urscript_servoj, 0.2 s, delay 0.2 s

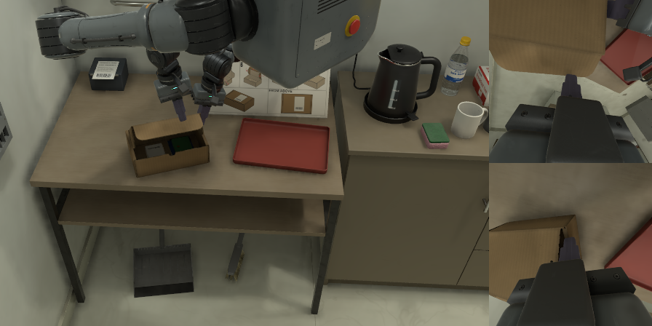R joints 19 16 -47 83 -55 -53 125, 398 -9 86, 12 27 -96, -38 -88 -29, 0. L joints 74 34 -106 113 -68 -11 143, 322 117 214, -16 -10 -98, -38 -91 15, 0. Torso joints 562. Base. Camera -717 839 1202, 53 -50 -68, -67 -74 2
servoj([0.3239, 0.2730, -0.8207, 1.4527, -0.9634, -0.9305, 2.1817]) # right
rq_move(255) # right
servoj([1.2927, 0.5972, -1.8416, 1.9655, -1.1942, -0.1973, 2.4887]) # left
rq_move(255) # left
set_torso([0.562])
set_base([0.000, 0.000, 0.0000])

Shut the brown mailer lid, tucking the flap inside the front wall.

servoj([0.3209, 0.2746, -0.8390, 1.4352, -0.9226, -0.9169, 2.1549]) # right
servoj([1.2176, 0.4990, -1.9006, 1.7686, -1.2436, -0.0430, 2.4431]) # left
rq_move(254) # left
set_base([0.000, 0.000, -0.0001])
